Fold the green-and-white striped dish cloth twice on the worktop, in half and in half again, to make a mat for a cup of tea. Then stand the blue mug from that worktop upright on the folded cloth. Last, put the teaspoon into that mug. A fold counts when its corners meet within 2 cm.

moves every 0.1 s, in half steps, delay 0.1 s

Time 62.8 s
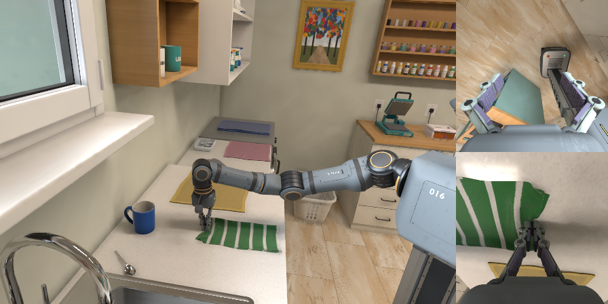C522 R490665477508600499401508513003e565621483 L647601305500600500441500581106e718531343

R513494500502500508500
R522474500502500517500
R531452499504502525500
R539434497505502531500
R545428495506500533500
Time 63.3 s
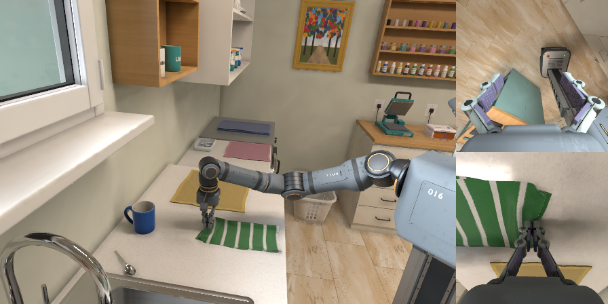C522 R493661477498600501401498514002e570626491 L646601306501600500441500581106e718532343

R539438493505500527500
R530454493503498519500
hold
hold
R504494500
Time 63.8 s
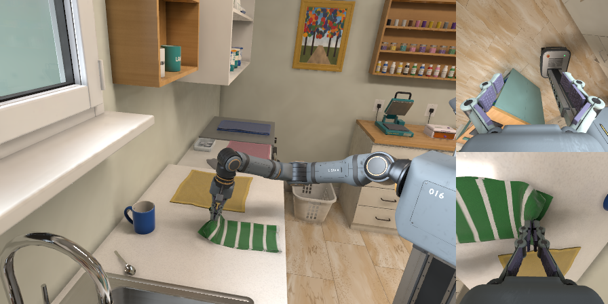C522 R499652476483598504403482513002e577622508 L646601306500600500441500581106e718532343

hold
hold
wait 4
L504498500
L504494500
R504500500e502496499 L504488500e497490499
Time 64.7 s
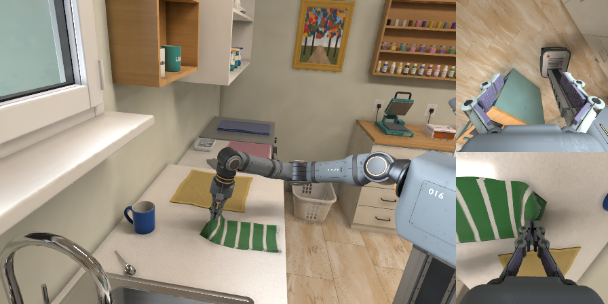C522 R499651476483598504402483513002e578621509 L646601306500600500441500581106e718531343

Re504490500 L503482501e497482499
Re505484502 L503478501e496476497
Re504482500 L503474501e496472497
Re506480499 L503470501e497470499
Re506478499 L504466500e497464499
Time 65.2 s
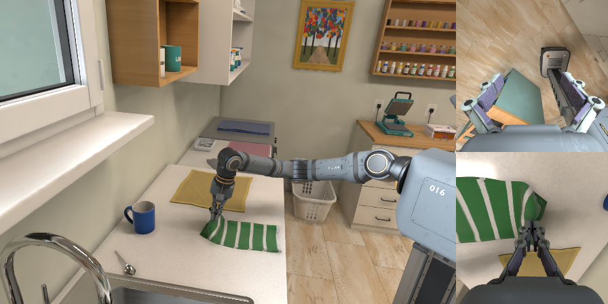C522 R499652476483598504402483513002e578619509 L646597306500600500441500581106e718528343

Re506476499 L504462500e497460499
Re508474498 L504456500e497456499
Re507472496 L502452499e496452500
Re509470495 L502448499e496448500
Re508470494 L502446499e496446500
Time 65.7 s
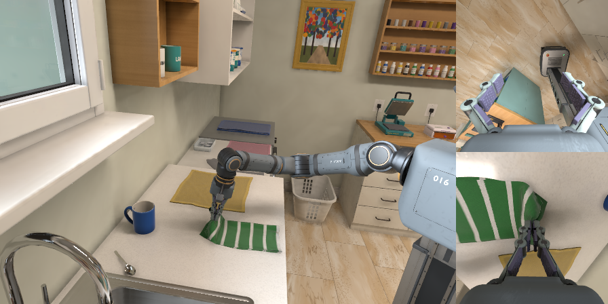C522 R499652476483598504402483513002e580613509 L646590306500600500441500581106e718521343

Re510470493 L503444501e496444500
Re509470491 L504442500e496444500
R503498501e509470491 L504440500e496442502
Re510470488 L504438500e496442502
Re509470486 L503438501e495440503
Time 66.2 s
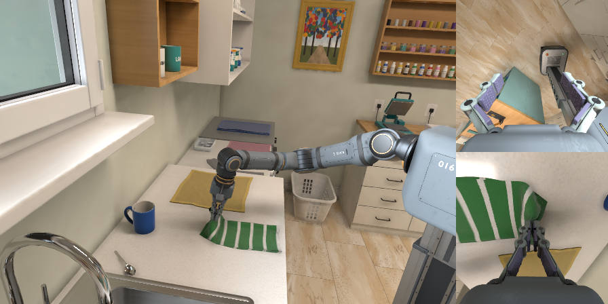C522 R499652476483599504402483513002e582607508 L646578306500600500441500581106e718510343

Re509470486 L503436501e495440503
Re508470485 L503440501e496442502
Re508470485 L504442500e496442500
Re509470482 L504442500e496442500
Re509470482 L504442500e496442500
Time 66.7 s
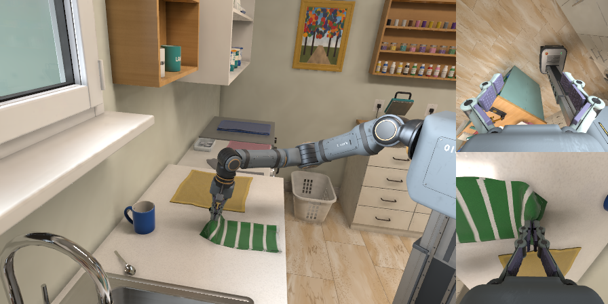C522 R499652476483599504402483513002e583601506 L646566306500600500441500581106e718498343

Re509470482 L504444500e496442500
Re508468480 L503444501e497444499
Re508468480 L503446501e496444497
Re507466478 L503448501e496444497
Re506466477 L504452500e497446495
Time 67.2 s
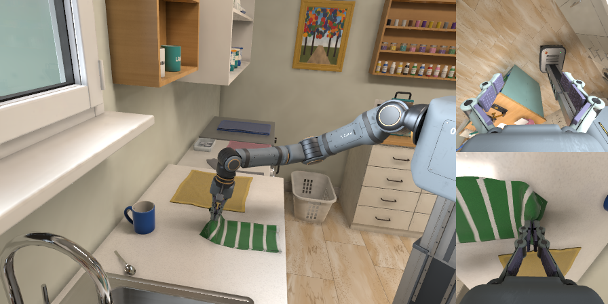C522 R499652476483599504402483513002e585594502 L646555306500600500441500581106e718487343

R503496501e504468478 L504456498e497450495
Re503472480 L504460498e497456495
Re502476483 L503464501e496462497
Re502480486 L503468501e497468499
R503494501e501482488 L503474501e496472500
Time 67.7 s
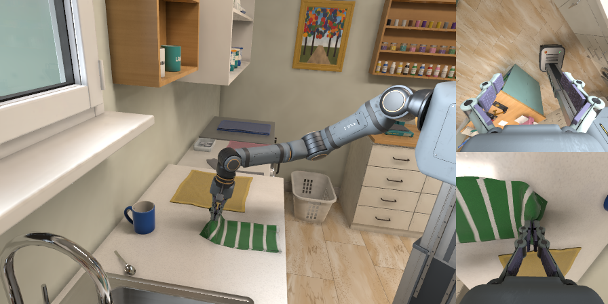C522 R499652476483599503402483513002e586588498 L646547305500600500441500581106e718478343

Re502486490 L504478500e496478500
L504484500e496482500
L504488500
hold
hold
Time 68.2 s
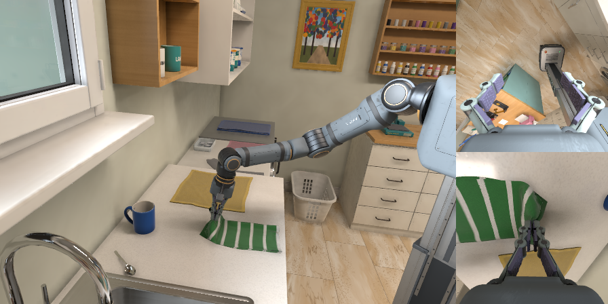C522 R499652476483598504402483513002e586585497 L646543306500600500441500581106e718473343

hold
R507494501501502506500
R516488501502502512500
R529482499504502525500
R544474497507500535500
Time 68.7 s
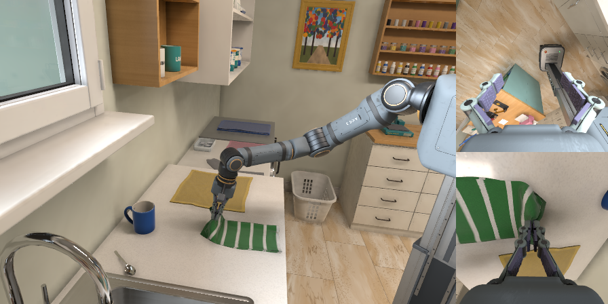C522 R500651476479598505403479514002e588585499 L646542305500600500441500581106e718473343

R554470495508500541500
R561466491508500545500 L505498502
R562466490506500546500
R562466488506500546500
R562466488506500546500
